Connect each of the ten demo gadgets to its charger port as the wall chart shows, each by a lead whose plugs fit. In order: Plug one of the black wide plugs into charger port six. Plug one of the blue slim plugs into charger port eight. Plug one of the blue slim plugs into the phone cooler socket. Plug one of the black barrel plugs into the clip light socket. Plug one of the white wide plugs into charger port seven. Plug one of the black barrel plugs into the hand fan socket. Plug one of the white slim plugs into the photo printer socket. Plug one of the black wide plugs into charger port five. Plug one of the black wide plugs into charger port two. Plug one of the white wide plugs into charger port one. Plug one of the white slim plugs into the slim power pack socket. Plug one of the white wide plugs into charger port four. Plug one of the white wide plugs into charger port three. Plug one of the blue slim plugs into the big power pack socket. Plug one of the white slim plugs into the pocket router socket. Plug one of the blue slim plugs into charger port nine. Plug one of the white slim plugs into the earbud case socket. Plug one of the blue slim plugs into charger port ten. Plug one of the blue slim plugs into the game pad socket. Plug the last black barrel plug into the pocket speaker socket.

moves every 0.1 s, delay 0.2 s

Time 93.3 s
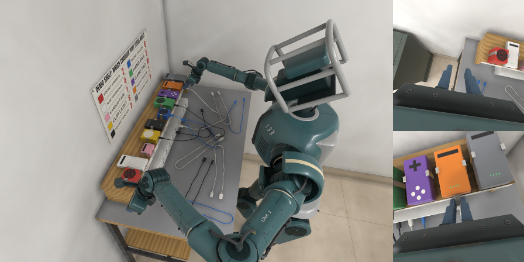C545 R484733572447584513524500597014e580693530 L448700357450586512523500597030e524643293

hold
R500501500
hold
hold
R508486496500501500500
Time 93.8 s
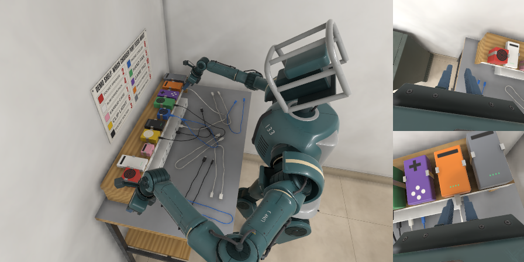C545 R484733572447584514524500597025e580693530 L448700357450586512523500597030e524643293

R515474493500504500500
R520477490500514499500
R520490487499525499500
R519500486499531499500
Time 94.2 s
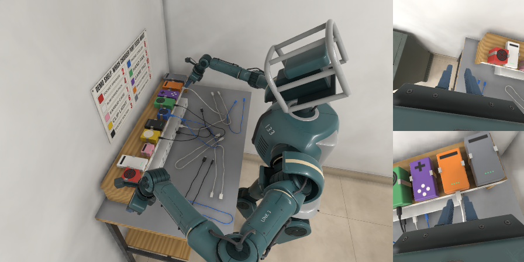C545 R490726569449584518533499594025e587691533 L448700357450586512523500597030e524643293

R519504487499534499476
R519506486499535499500
R519507486498536500500
R520512485498536500500
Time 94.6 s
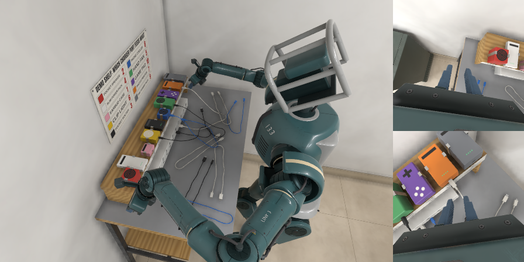C545 R498727564465585538573499569016e591693532 L448700357450586512523500597030e524643293

R521520485498534500500
R522537486499529500500
R521550488499522500500
R516551491499514499500
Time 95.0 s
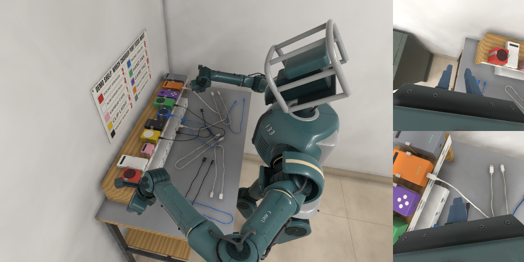C545 R507736557486586548596501527000e589700529 L448700356450586512523500597030e524643293

R509544495500507500500
R504537498e502509494
R502531499500500500533
R500518500
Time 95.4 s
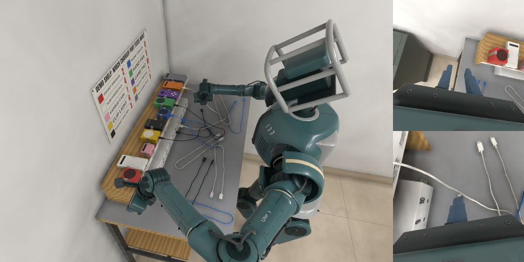C545 R511755555493587549599500513000e591707524 L448700357450586512523500597030e524643293

hold
R500500500500500500500
hold
hold
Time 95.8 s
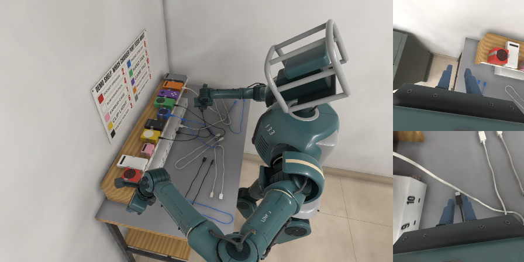C545 R511760555493587549599500513030e591708524 L448700357450586512523500597030e524643293

hold
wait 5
R499504500
R499509500
R499511500501499500500
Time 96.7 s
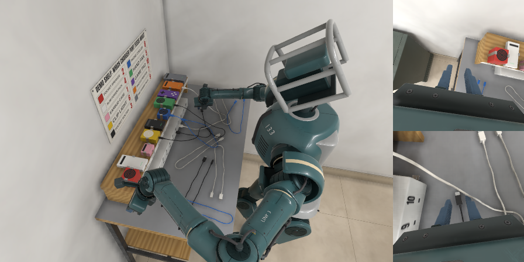C545 R511761555493587549599500513033e590708523 L448700357450586512523500597030e524643293

R500509500
R500507500500500500500
R500506500
R500505500
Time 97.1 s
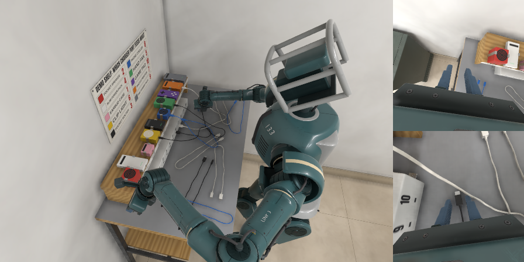C545 R511764555493587550599500514033e590709522 L448700357450586512523500597030e524643293

hold
R500503500500500500467
hold
hold
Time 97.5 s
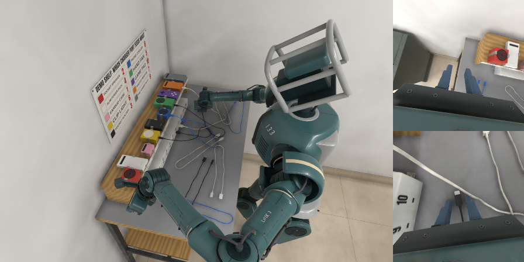C545 R511765555492586550599501514030e590710522 L448700356450586512523500597030e524643293

hold
hold
hold
hold
hold
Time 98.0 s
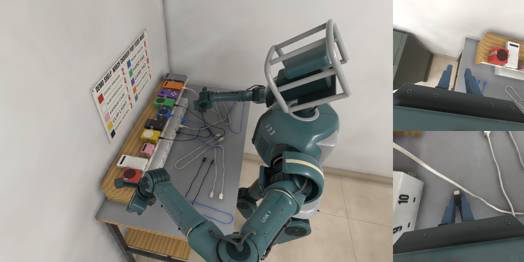C545 R511765555492586550599501514015e590710522 L448700356450586512523500597030e524643293

R509488499500498498500
R515473495500496498500
R514460485500494499500
R513458475499491499500
R510460467499488499500
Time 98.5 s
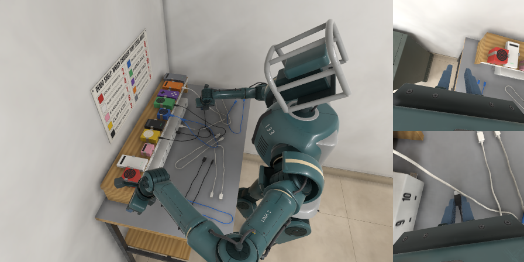C545 R515756552491587549598499519015e596706526 L448700357450586512524500597030e524643293

R507464462500486500500e514482511
R502471456500482500500e509486508
R498480451500478499500e504492504
R493488448500475499500
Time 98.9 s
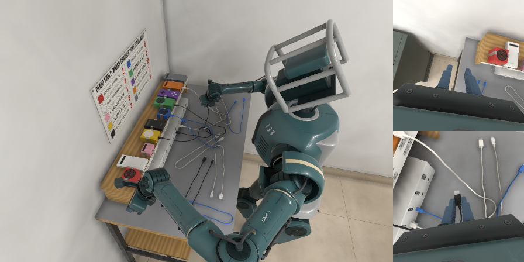C545 R519741536481587546592499539015e602699530 L448700357450586512523500597030e524643293

R489492447499474500500
R486496449499475500500
R483499454499477500500
R480501458499479500500
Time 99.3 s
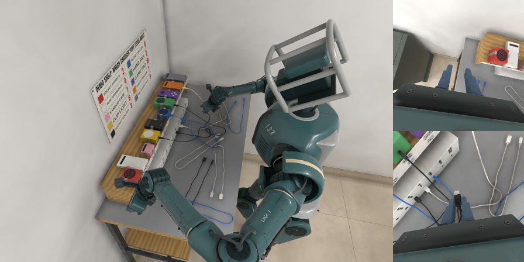C545 R515737515466587537572499569015e600700529 L448700357450586512523500597030e524643293

R478503460500480500500
R476504461500481500500
R475507463500481500500
R474515467500482501500
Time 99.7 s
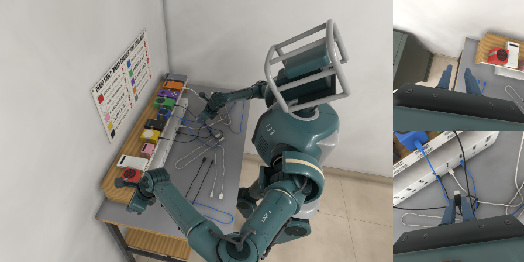C545 R506738497457587525548499588015e591707524 L448700357450586512523500597030e524643293

R474525471500484502500
R475535479500488503500
R475540488501492503500
R476536497501495502500
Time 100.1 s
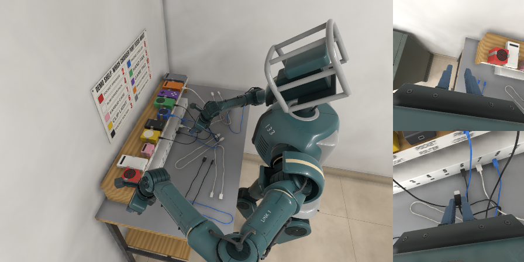C545 R495748485450586515527499596015e584713518 L448700357450586512523500597030e524643293

R476528503e488506491
R476518506e486503493
R478511506e486502493
R487505503
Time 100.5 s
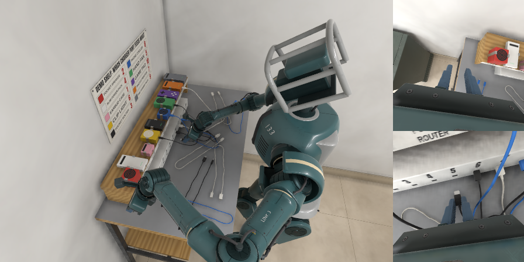C545 R484760485448585513523498597015e579716514 L448700357450586512523500597030e524643293

R496502501
hold
R500500501
hold
hold
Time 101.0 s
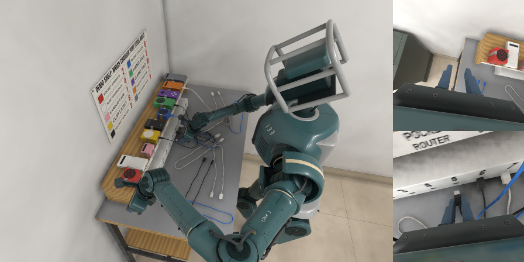C545 R481761486448584513523499597015e577716512 L448700357450586512523500597030e524643293

hold
R496498502499499501500
R491497504498499502500
R491498504
R493500501
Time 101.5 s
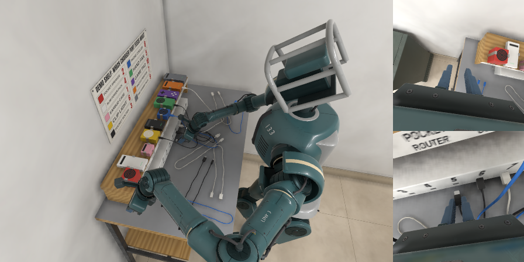C545 R480761486447584512522500598015e577716513 L448700357450586512523500597030e524643293

R495500500500499500500
R496500501
R496500502
R494500501
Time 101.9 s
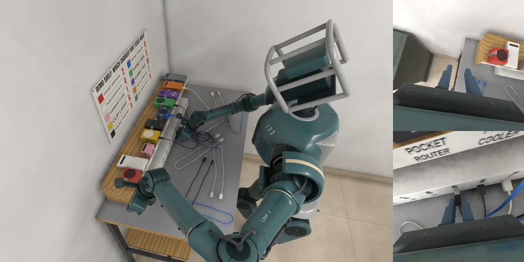C545 R477760487447584511521501598015e575716512 L448700357450586512523500597030e524643293

R492500502
R490500502
R489500502
R489500503
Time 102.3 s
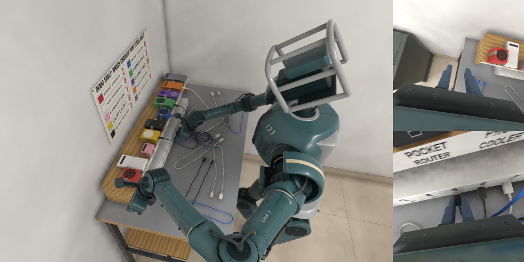C545 R476760488447584511521501598015e574715511 L449699356450586512523500597030e524643293

hold
hold
hold
R497500501
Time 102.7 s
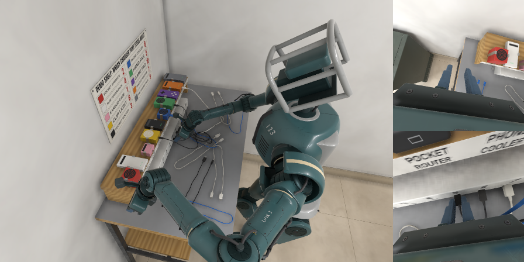C545 R474760488448585511521500598015e573715511 L449699356450586512523500597030e524643293

R502500499
R503500499
hold
hold
R500499500500500500500
